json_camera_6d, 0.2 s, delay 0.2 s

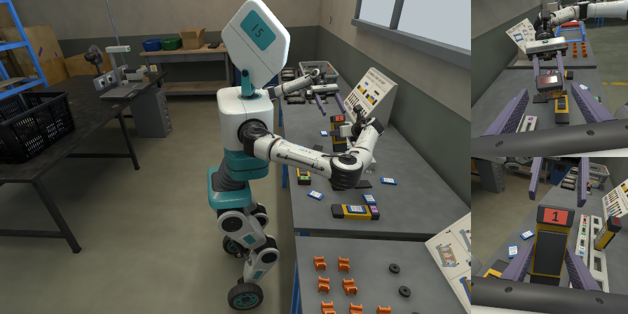R 481 -114 1193, -7 -3 100, 99 -11 7, 58. L 468 -216 1222, 13 83 -55, -99 11 -7, 84. Base. Camera 1595, -6 -85 -53
{"right": {"position": [0.481, -0.114, 1.193], "rotation": [-0.109, -0.993, -0.041, 0.992, -0.112, 0.066], "gripper": 0.058}, "left": {"position": [0.468, -0.216, 1.222], "rotation": [-0.004, -0.550, -0.835, -0.991, 0.112, -0.069], "gripper": 0.084}, "base": [0.000, 0.000, 0.000]}

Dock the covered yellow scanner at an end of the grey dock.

{"right": {"position": [0.481, -0.114, 1.193], "rotation": [-0.108, -0.993, -0.046, 0.992, -0.110, 0.065], "gripper": 0.048}, "left": {"position": [0.471, -0.204, 1.214], "rotation": [-0.003, -0.550, -0.835, -0.991, 0.113, -0.071], "gripper": 0.084}, "base": [0.000, 0.000, 0.000]}
